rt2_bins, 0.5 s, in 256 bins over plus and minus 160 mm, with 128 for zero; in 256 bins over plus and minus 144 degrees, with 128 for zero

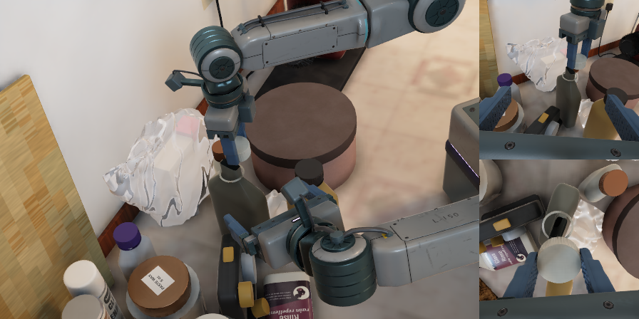R 654 -261 292, 0 0 -100, -53 -85 0, 47. L 663 -35 384, 17 -91 -38, -98 -17 -4, 110. Camera 783 556 1110, -11 -69 -72, -94 30 -15

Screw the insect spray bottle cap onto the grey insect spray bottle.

0 139 121 107 128 128 128 170 128 128 128 128 128 128 1
